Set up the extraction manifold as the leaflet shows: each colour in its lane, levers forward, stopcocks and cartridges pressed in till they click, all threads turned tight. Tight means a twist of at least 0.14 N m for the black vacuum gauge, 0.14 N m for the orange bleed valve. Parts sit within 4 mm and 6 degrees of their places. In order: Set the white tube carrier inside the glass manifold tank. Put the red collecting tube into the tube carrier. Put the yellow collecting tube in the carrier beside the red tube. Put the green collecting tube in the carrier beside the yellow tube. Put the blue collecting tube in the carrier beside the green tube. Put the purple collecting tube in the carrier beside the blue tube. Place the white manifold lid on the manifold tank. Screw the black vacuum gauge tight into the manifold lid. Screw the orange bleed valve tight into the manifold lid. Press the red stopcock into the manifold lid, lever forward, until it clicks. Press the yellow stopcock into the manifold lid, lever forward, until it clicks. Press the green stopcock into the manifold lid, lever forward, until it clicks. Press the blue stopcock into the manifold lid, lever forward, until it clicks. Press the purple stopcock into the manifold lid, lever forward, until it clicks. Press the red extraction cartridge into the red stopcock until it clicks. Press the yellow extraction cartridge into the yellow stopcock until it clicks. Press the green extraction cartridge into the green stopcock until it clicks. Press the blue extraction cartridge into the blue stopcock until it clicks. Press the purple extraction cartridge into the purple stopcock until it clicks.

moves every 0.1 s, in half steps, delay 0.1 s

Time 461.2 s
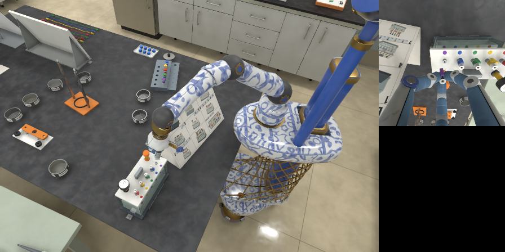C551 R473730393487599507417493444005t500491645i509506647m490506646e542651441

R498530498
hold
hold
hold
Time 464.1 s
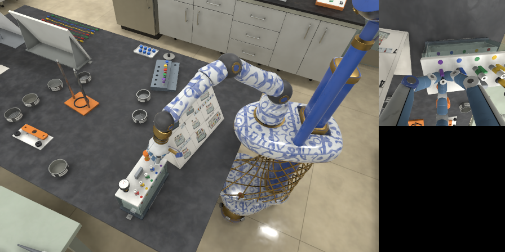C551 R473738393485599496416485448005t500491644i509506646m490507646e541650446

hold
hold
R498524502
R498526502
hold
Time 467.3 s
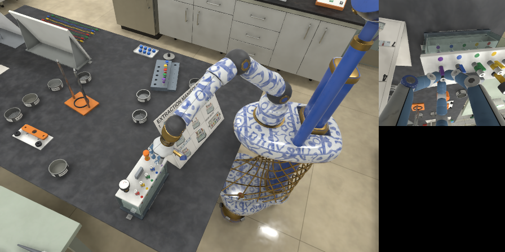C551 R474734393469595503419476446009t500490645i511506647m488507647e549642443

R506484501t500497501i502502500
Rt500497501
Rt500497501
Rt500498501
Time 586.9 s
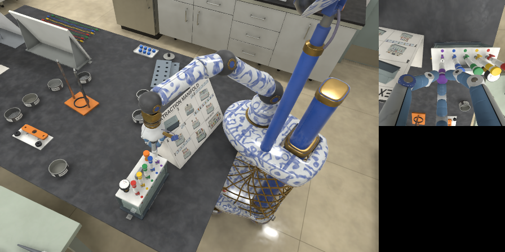C551 R473714393501600500417501444014t500486646i513508646m486508646e536646444

hold
hold
hold
hold
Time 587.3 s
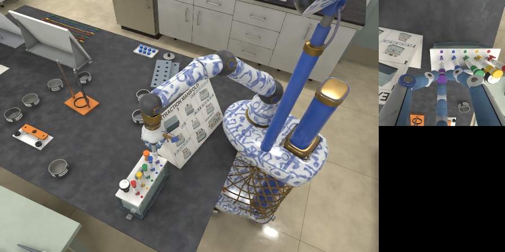C551 R473714393500600500417500444014t500486646i513508646m486508646e536646445

R500506502500500502500e498498509
R502512502
R502514502498500502500
R500514500
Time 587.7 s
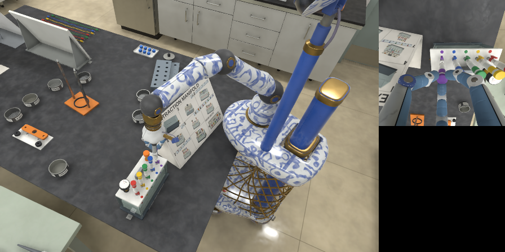C551 R473716393499600500417499444014t500486646i513508646m486508646e535645446

R500514502
R500516502
R500520500i479491488
R500522500
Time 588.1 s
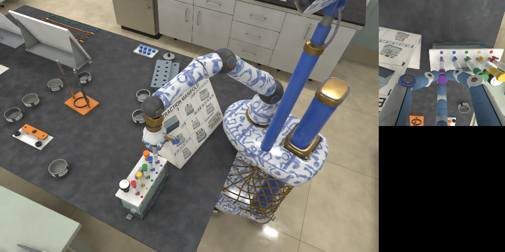C551 R473718393498600499417498444014t500486646i513508646m486508646e535645446

R498520500
hold
hold
R500504500
R500496500t500511495i485492491m516491491
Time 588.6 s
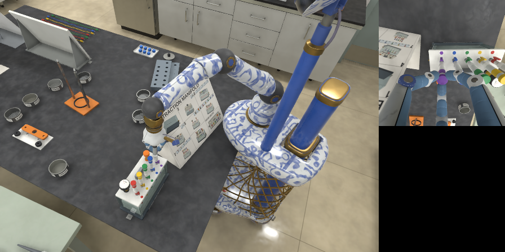C551 R473719393498600499417498444014t500486645i513509646m486508646e535645446

R500496500t500504498i494497497m506497497
R500494500t500499500i500501500m500501500
Ri501501500m499500500
R500492500t500499500i501501500m499500500
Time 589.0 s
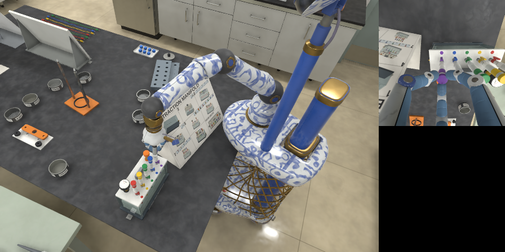C551 R473719393499600499417499444018t500484646i514509646m484509646e535645446

R500482502t500499499i501501499m499500499
R502470502t500499499
R507452503t500498500i502500500
R514440507t500495501i504501501m497502501
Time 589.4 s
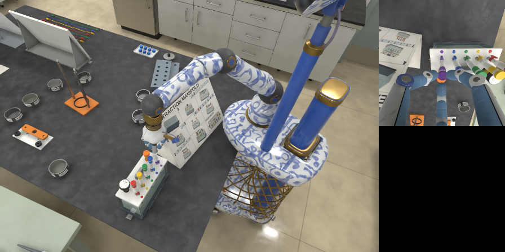C551 R473714393499600499417498444020t500483645i515510646m484509646e537644446

R530448516t500490501i508504501m492505501
R542462524t500489501i509505501m491506501
R544474525
R539480522t500496500i504502500
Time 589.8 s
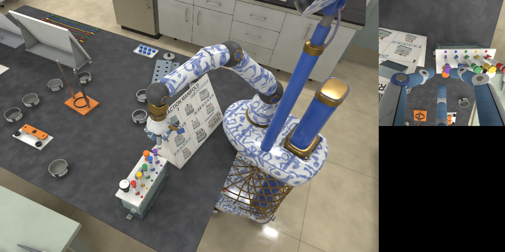C551 R480704397498600499417498444039t500472646i523514647m476514647e544635451

R523490514
R509496504
R500500500
hold
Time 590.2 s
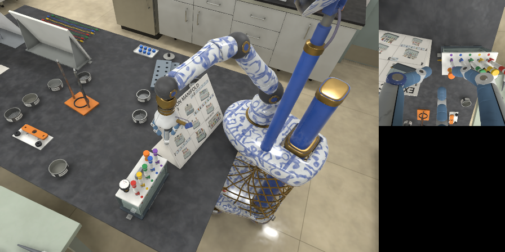C551 R484702399498600499417498444044t500470646i526515647m474515647e547633453

hold
hold
hold
hold
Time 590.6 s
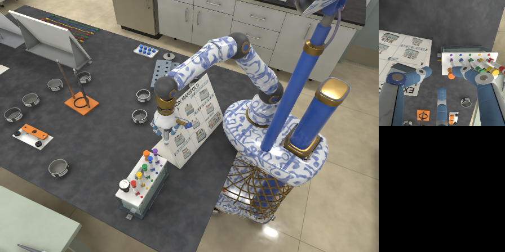C551 R484702399499600499417499444044t500470646i526515647m474515647e547633453

hold
hold
hold
hold
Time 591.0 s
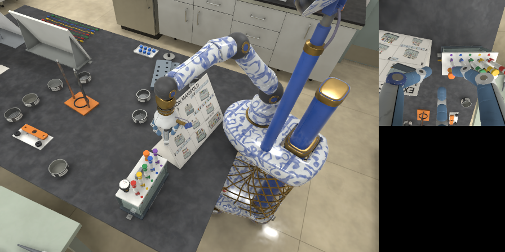C551 R484702399499600499417499444044t500470646i526515647m474515647e547633453

done
